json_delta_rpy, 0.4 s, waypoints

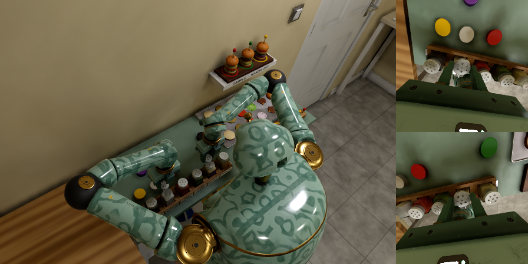R 355 -88 124, 0 0 -100, 0 -100 0, 38. L 357 127 125, 1 0 -100, -1 -100 0, 38. Base. Camera -96 442 1144, 44 -44 -78, -62 -78 9

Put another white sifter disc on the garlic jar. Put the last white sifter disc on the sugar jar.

{"right": {"position": {"x": -20.6, "y": 0.1, "z": -3.0}, "grip": 0.29}, "left": {"position": {"x": -22.2, "y": 1.9, "z": -2.9}, "rotation": {"roll": -0.1, "pitch": 0.5, "yaw": 0.0}, "grip": 0.29}, "base": {"forward": 0.1, "left": 0.1, "turn_left": 0.0}}
